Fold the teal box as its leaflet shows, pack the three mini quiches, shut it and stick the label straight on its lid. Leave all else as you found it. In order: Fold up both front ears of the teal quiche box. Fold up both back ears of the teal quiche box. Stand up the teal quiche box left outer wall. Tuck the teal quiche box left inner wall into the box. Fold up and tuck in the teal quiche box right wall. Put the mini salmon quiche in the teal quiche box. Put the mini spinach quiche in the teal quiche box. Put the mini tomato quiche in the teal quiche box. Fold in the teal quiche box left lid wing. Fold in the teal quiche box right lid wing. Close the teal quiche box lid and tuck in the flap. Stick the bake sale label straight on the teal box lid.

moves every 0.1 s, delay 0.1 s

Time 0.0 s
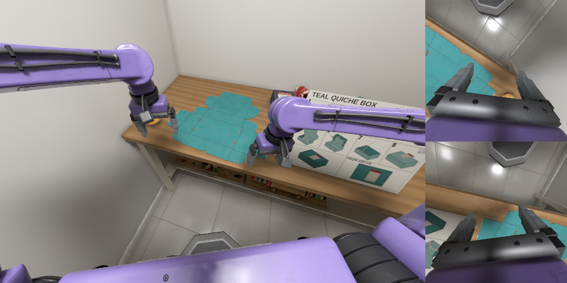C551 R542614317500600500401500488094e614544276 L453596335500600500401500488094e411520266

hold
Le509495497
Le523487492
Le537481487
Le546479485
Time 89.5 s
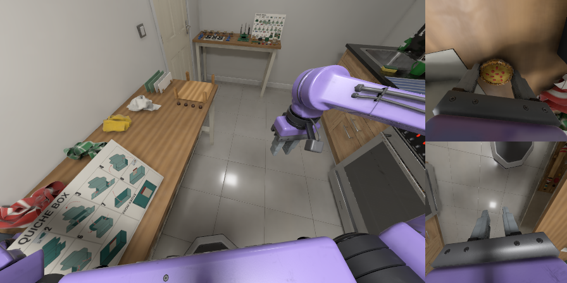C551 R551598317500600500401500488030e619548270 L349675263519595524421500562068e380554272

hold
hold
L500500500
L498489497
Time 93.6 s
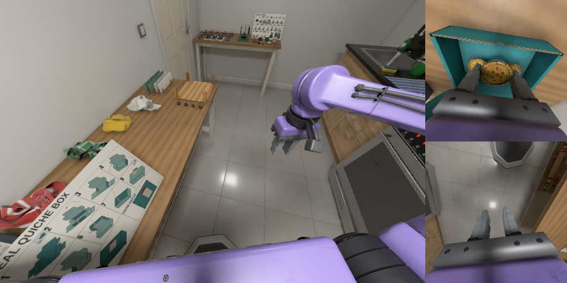C551 R551598317500600500401500488030e620548270 L354658156476597503489500401065e365564228

L500547500
L500538500
L500524500
L501514500
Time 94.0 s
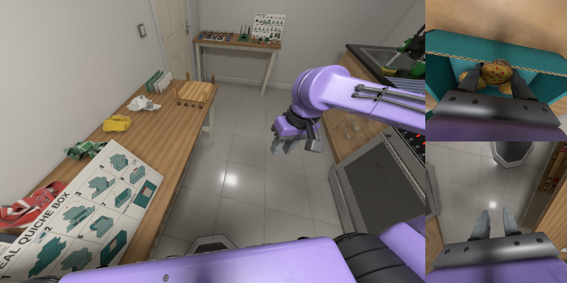C551 R551598317500600500401500488030e620548270 L355672156476597503491500400065e364571224

hold
L500503500499500500512
L500502500
hold
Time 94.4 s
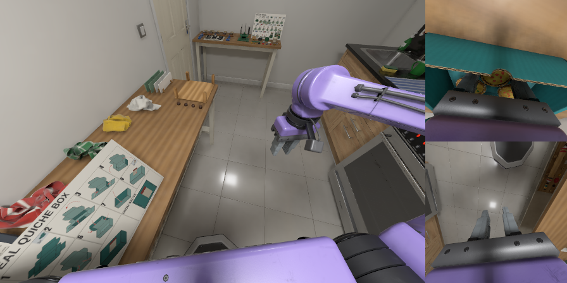C551 R551598317500600500401500488030e619548270 L354675156476597502491500400078e364573222

L500500500500500500500
L500498500
L500490500
L500480500
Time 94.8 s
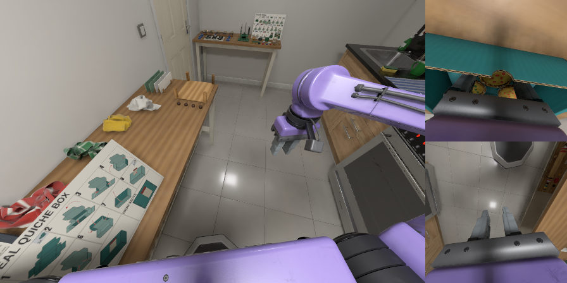C551 R551598317500600500401500488030e620548270 L355676156476597502491500400077e364573222

L500463500
L501450500500500500497
L500444500
L500444500
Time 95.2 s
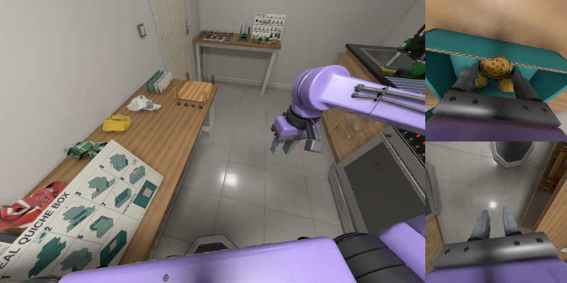C551 R551598317500600500401500488030e620548270 L355667156476597502491499400074e364568226

L500444501
L500442503501500500496e505479519
L499439509500501500500e507476525
L499437519500502499500
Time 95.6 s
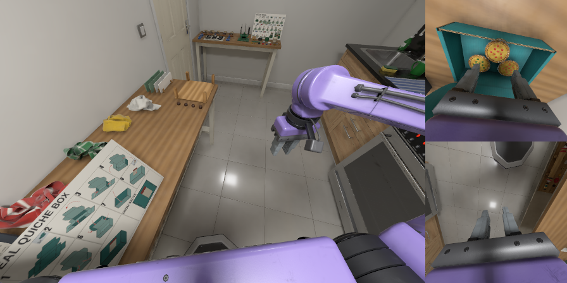C551 R551598317500600500401500488030e620548270 L354649156476597502491499400070e365560231

L497439534499504498500
L496444549500506497496
L494451564499507497500
L493459575499508496500e538472570
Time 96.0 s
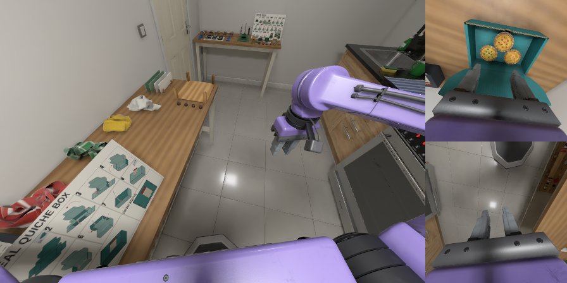C551 R551598317500600500401500488030e620548270 L354631164477597501488499401066e370551243

L492465583499508496500e546479575
L492470589499508496495e553486575
L492474594499508496500e560491572
L492477598500508496500e566494566
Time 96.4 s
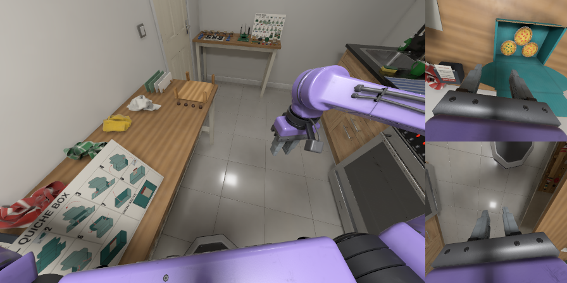C551 R551598317500600500401500488030e620548270 L351618187480598502480498402061e382543265

L492480600500508496500e570498558
L492481602499508496496e573500549
L494482603499508496500e572502540
L497482604499508496500e570503531
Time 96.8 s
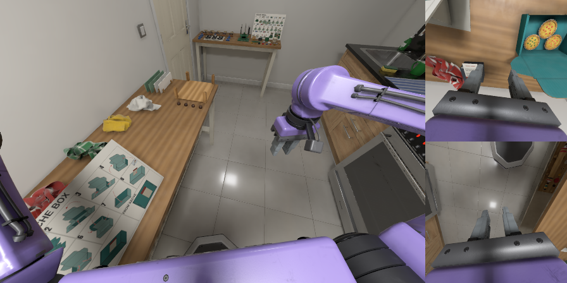C551 R551598317500600500401500488030e620548270 L348612217484599502472497404057e403542285

L501483604499508496500e567503523
L506483604500508496496e563502515
L511484603500508496500e558501509
L516485602500508497500e554501505
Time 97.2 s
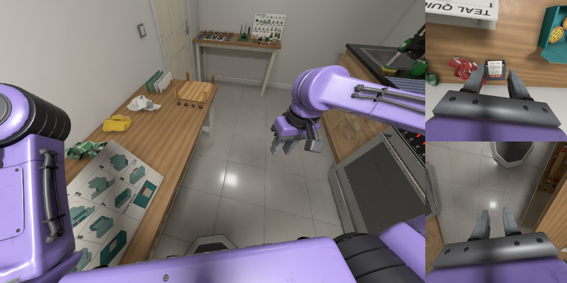C551 R551598317500600500401500488030e620548270 L348606248489599501464497407053e424543294

L525486598499508497500e552500501
L531488590499507497500
L526491565500505497500e534484488
L517495538501503498497e517469479
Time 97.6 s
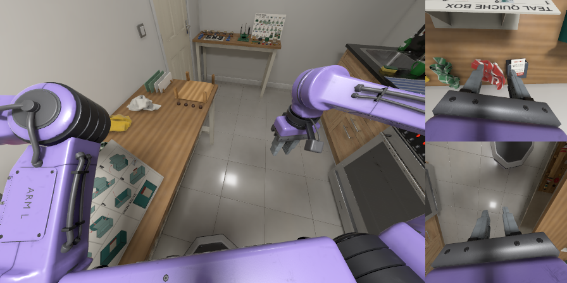C551 R551598317500600500401500488030e620548270 L354602278492600500457496410053e441544295

Le503457470
Le496453465
Le491453461
Le488455458
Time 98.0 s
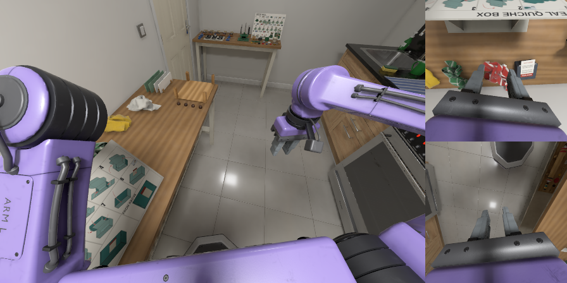C551 R551598317500600499401500488030e619548270 L358601287494600500455498411050e444534288

L500499502e485458455
Le482462453
L503499505e482467455
L515497523500503499500e494479469
